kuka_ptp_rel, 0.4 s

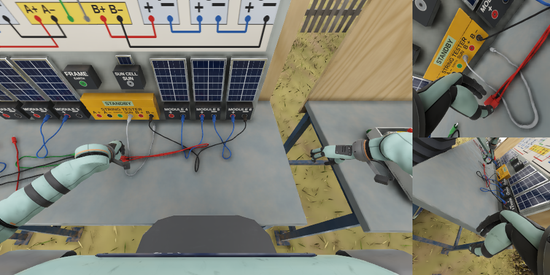R joints -7 71 -8 102 116 -63 -51, 348 -409 90, 13 -6 -99, 42 91 0, 27, tips 12 19 104, 18 59 105, 3 59 105. L joints 5 56 -30 118 36 -80 76, 391 333 46, 2 14 -99, -99 -11 -3, 24, tips 13 -21 104, 17 -57 105, 4 -58 105. Torso joints 390. Base. Head 0 54. Camera 71 -1 632, 57 0 -82, 0 -100 0

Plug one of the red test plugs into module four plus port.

R: GRIP(26.7)
L: PTP_REL {A1 -1.14, A2 -0.85, A3 -0.86, A4 -1.54, A5 -2.86, A6 2.52, A7 -0.42}
L: GRIP(0.0)
L: SET_thumb({thumb_x 0.5, thumb_y -9.3, thumb_z -2.8})
L: SET_index({index_x 0.0, index_y 7.0, index_z -2.0})
L: SET_middle({middle_x 0.0, middle_y 3.8, middle_z -1.2})
